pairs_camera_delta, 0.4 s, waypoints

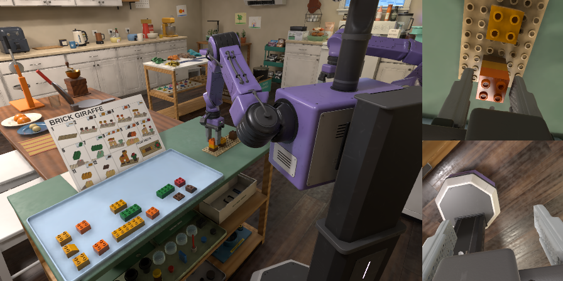R 507 -201 1077, 1 89 46, 94 -17 29, 94. L 11 -1 1207, 1 89 46, 76 29 -58, 45. Base. Camera 618, -2 -89 -46

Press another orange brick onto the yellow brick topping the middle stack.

R: position x=+0 y=+0 z=+0 | L: position x=-1 y=-13 z=-9 grip=-1 | base forward=+0 left=+0 turn_left=+0.0
